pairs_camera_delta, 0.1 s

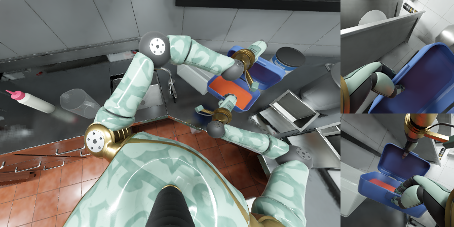R 235 -64 507, 16 -25 95, 72 -63 -29, 0, tips 13 37 103, 17 48 104, 4 50 104. L 310 -210 425, 46 -15 88, -52 76 40, 0, tips 14 -32 103, 18 -44 105, 4 -45 105. Camera 1473, 0 -38 -92

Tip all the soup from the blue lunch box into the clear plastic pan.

R: position x=-12 y=-40 z=+4 rotation rx=+0.5 ry=+1.9 rz=+2.7 thumb thumb_x=+2 thumb_y=+14 thumb_z=-6 index index_x=+0 index_y=-9 index_z=-4 middle middle_x=+0 middle_y=-4 middle_z=-2 | L: position x=-9 y=-36 z=+2 rotation rx=+0.0 ry=+2.4 rz=+2.6 thumb thumb_x=+1 thumb_y=-15 thumb_z=-5 index index_x=-2 index_y=+15 index_z=-7 middle middle_x=+0 middle_y=+4 middle_z=-2
